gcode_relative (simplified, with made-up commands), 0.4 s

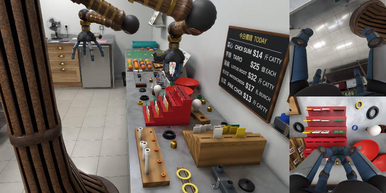R 639 -80 225, 0 -1 -100, 94 35 0, 5, tips 0 -11 178, 11 0 178, -1 14 177, -13 1 178. L 299 505 277, 0 0 -100, 0 -100 0, 195, tips 0 110 179, 110 0 179, 0 -110 179, -110 0 179. Base. Camera -86 -1006 602, 46 79 -39, 87 -50 2

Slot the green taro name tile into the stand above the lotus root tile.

T1 G91 G1 X-0.3 Y-0.2 Z-1.8 A0.0 B0.0 C0.0 S0.0
T1 M100 (thumb) 0.0 -3.8 2.7
T1 M100 (index) 4.9 0.9 3.9
T1 M100 (middle) 0.0 5.7 3.8
T1 M100 (ring) -5.7 0.0 3.6
T2 G91 G1 X-0.3 Y-0.6 Z0.3
